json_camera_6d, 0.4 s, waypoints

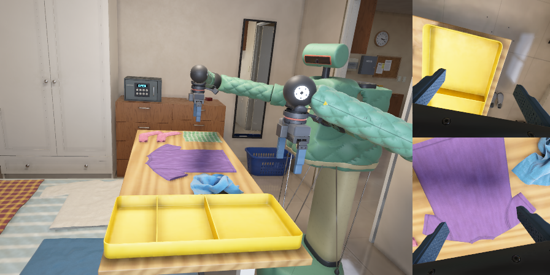R -47 -104 1400, -7 96 28, 15 29 -95, 110. L 244 71 837, -7 96 28, 16 29 -95, 110. Base. Camera 546, 7 -96 -28
{"right": {"position": [-0.047, -0.104, 1.400], "rotation": [0.987, 0.022, 0.161, 0.148, 0.287, -0.946], "gripper": 0.110}, "left": {"position": [0.244, 0.071, 0.837], "rotation": [0.985, 0.019, 0.171, 0.159, 0.285, -0.945], "gripper": 0.110}, "base": [0.000, 0.000, 0.000]}

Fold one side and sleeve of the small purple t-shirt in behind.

{"right": {"position": [-0.047, -0.104, 1.400], "rotation": [0.987, 0.021, 0.161, 0.149, 0.285, -0.947], "gripper": 0.110}, "left": {"position": [0.210, 0.143, 0.939], "rotation": [0.946, -0.027, 0.323, 0.295, 0.484, -0.824], "gripper": 0.110}, "base": [0.000, 0.000, 0.001]}
